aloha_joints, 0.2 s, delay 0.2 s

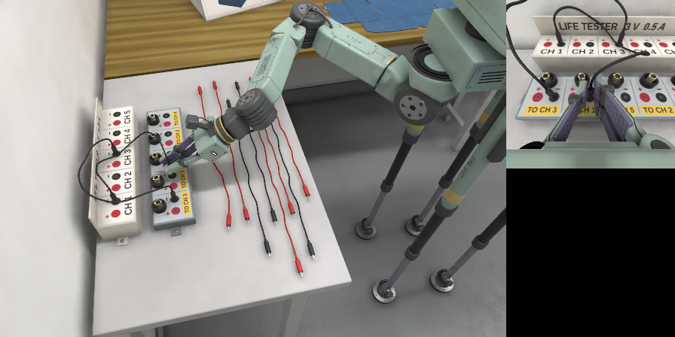R joints 50 99 -85 117 -132 68 73, 854 87 65, 83 7 -56, 8 -100 0, 10. Torso joints 570. Base. Camera 728 667 772, -7 -61 -79, -99 12 0
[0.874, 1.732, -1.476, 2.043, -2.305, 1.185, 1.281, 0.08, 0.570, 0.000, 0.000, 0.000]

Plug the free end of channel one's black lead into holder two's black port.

[0.870, 1.726, -1.488, 2.040, -2.311, 1.180, 1.285, 0.04, 0.570, 0.000, 0.000, 0.000]
